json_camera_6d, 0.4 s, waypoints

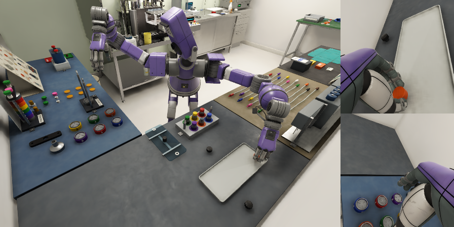R -327 -249 861, -1 77 64, -7 64 -77, 96, tips 15 -12 123, 21 106 124, 4 106 125, -13 107 122. L 392 186 778, -1 77 64, 41 -58 70, 18, tips 16 -32 124, 24 -65 125, 6 -64 125, -10 -40 63. Base. Camera 672, 1 -77 -64
{"right": {"position": [-0.327, -0.249, 0.861], "rotation": [0.998, 0.051, -0.045, -0.067, 0.640, -0.765], "gripper": 0.096, "thumb": [0.015, -0.012, 0.123], "index": [0.021, 0.106, 0.124], "middle": [0.004, 0.106, 0.125], "ring": [-0.013, 0.107, 0.122]}, "left": {"position": [0.392, 0.186, 0.778], "rotation": [-0.912, -0.271, 0.309, 0.411, -0.579, 0.704], "gripper": 0.018, "thumb": [0.016, -0.032, 0.124], "index": [0.024, -0.065, 0.125], "middle": [0.006, -0.064, 0.125], "ring": [-0.010, -0.040, 0.063]}, "base": [0.000, 0.000, 0.000]}

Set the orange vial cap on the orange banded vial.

{"right": {"position": [-0.327, -0.249, 0.861], "rotation": [0.998, 0.051, -0.045, -0.068, 0.640, -0.765], "gripper": 0.096, "thumb": [0.015, -0.012, 0.123], "index": [0.021, 0.106, 0.124], "middle": [0.004, 0.106, 0.125], "ring": [-0.013, 0.107, 0.122]}, "left": {"position": [0.323, 0.123, 0.808], "rotation": [-0.905, -0.281, 0.319, 0.425, -0.580, 0.695], "gripper": 0.003, "thumb": [0.017, -0.046, 0.120], "index": [0.023, -0.057, 0.123], "middle": [0.006, -0.056, 0.123], "ring": [-0.010, -0.040, 0.058]}, "base": [0.000, 0.000, 0.000]}
